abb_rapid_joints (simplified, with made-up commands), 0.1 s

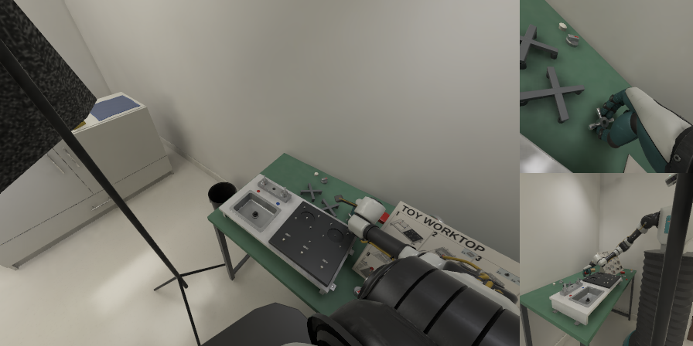R joints -20 49 77 12 -44 76, 285 -643 820, 0 0 -100, 48 -87 0, 22, tips 15 27 124, 23 64 125, 7 65 125, -10 40 62, -21 40 56. Torso joints 462. Base. Head -30 44. Camera 60 -48 1568, 62 -36 -70, -50 -87 0
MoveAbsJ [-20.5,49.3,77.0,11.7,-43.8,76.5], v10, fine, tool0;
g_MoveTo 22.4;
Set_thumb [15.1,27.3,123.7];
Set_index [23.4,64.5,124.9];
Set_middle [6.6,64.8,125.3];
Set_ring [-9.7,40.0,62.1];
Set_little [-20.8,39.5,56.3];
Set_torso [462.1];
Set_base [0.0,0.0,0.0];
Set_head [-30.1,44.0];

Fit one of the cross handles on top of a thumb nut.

MoveAbsJ [-21.3,52.1,83.1,13.7,-48.0,76.4], v300, fine, tool0;
g_MoveTo 7.3;
Set_thumb [17.0,46.9,117.5];
Set_index [22.6,55.2,122.1];
Set_middle [5.7,55.3,121.4];
Set_ring [-9.7,40.0,59.4];
Set_little [-20.6,40.0,54.9];
Set_base [-0.1,0.1,0.0];
Set_head [-29.9,44.0];
